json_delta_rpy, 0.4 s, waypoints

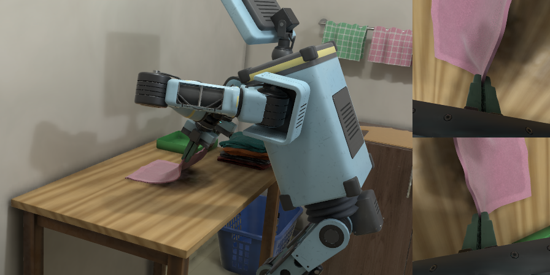R 367 -58 905, 38 14 -91, 93 -1 38, 3. L 367 121 904, 39 10 -92, -92 0 -39, 3. Base. Camera -375 1755 1461, 37 -89 -26, -91 -40 8

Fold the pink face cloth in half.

{"right": {"position": {"x": -7.5, "y": 0.0, "z": -4.9}, "rotation": {"roll": 0.0, "pitch": 0.6, "yaw": -0.1}}, "left": {"position": {"x": -7.5, "y": -0.4, "z": -5.3}, "rotation": {"roll": -0.1, "pitch": 0.3, "yaw": 0.0}, "grip": 0.01}, "base": {"forward": -0.2, "left": -0.2, "turn_left": 0.0}}
